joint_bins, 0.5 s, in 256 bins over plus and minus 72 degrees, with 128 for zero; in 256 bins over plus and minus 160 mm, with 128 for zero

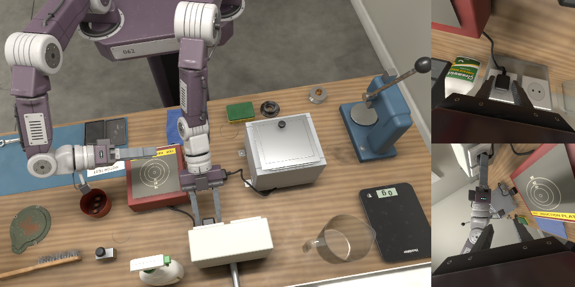R joints 17 70 70 59 88 -31, 485 -84 210, -9 93 -36, -35 -37 -86, 52. L joints -19 68 83 38 -24 -24, 666 46 112, 76 0 -65, 1 100 1, 46. Torso joints 804. Camera 898 77 1016, -45 2 -89, 15 99 -5

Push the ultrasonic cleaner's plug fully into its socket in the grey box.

126 129 127 128 126 133 121 137 94 163 124 146 159 106 128
